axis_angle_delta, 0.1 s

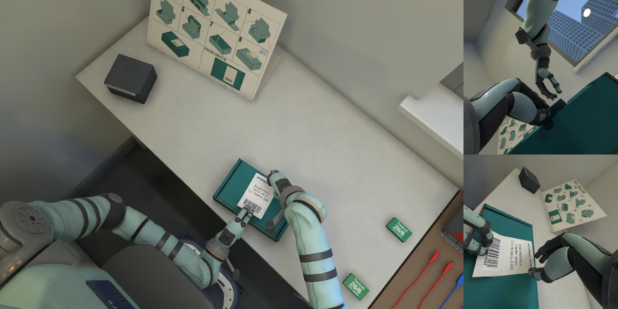R 484 -7 106, 2 1 -100, 46 89 2, 20, tips 13 23 105, 18 56 105, 3 55 105. L 394 -1 86, 86 9 -50, -49 -12 -86, 0, tips 13 -31 104, 17 -39 104, 3 -40 105. Base. Camera 262 -49 1058, 21 19 -96, 69 -73 1

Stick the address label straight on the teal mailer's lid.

right position: -0.9 -1.5 -0.2; thumb: 0.0 0.0 0.0; index: 0.0 0.0 0.0; middle: 0.0 0.0 0.0
left position: 0.0 0.0 0.0; thumb: 0.1 -1.1 -0.3; index: -0.1 0.7 -0.3; middle: 0.0 0.3 -0.1
base: 0.0 0.0 0.0
